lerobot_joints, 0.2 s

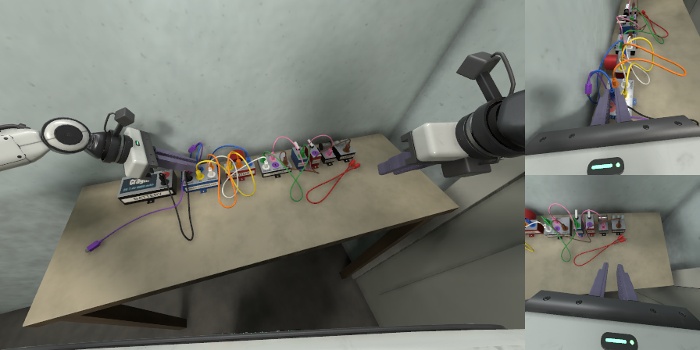R joints 127 78 -113 139 80 -79 62, 410 -289 1036, 47 0 -88, 0 -100 0, 21. L joints 90 64 -105 103 116 -35 -42, 527 177 940, 34 -64 -69, -89 -46 -2, 11. Torso joints 373. Base. Head -2 50. Camera 147 -3 1338, 65 -3 -76, -4 -100 0
{"right_j1.pos": 126.8, "right_j2.pos": 77.5, "right_j3.pos": -112.7, "right_j4.pos": 138.9, "right_j5.pos": 80.4, "right_j6.pos": -79.1, "right_j7.pos": 62.0, "right_grip.pos": 16, "left_j1.pos": 90.3, "left_j2.pos": 64.2, "left_j3.pos": -105.0, "left_j4.pos": 103.3, "left_j5.pos": 115.8, "left_j6.pos": -34.9, "left_j7.pos": -41.8, "left_grip.pos": 9, "t1.pos": 373.2, "forward.pos": 0.0, "left.pos": 0.0, "turn_left.pos": 0.0, "pan.pos": -2.3, "tilt.pos": 49.8}

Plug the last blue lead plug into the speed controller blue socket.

{"right_j1.pos": 126.8, "right_j2.pos": 77.5, "right_j3.pos": -112.7, "right_j4.pos": 138.9, "right_j5.pos": 80.3, "right_j6.pos": -79.0, "right_j7.pos": 62.0, "right_grip.pos": 16, "left_j1.pos": 90.0, "left_j2.pos": 64.5, "left_j3.pos": -104.8, "left_j4.pos": 103.4, "left_j5.pos": 116.0, "left_j6.pos": -34.4, "left_j7.pos": -42.5, "left_grip.pos": 20, "t1.pos": 373.1, "forward.pos": 0.0, "left.pos": 0.0, "turn_left.pos": 0.0, "pan.pos": -2.3, "tilt.pos": 49.7}
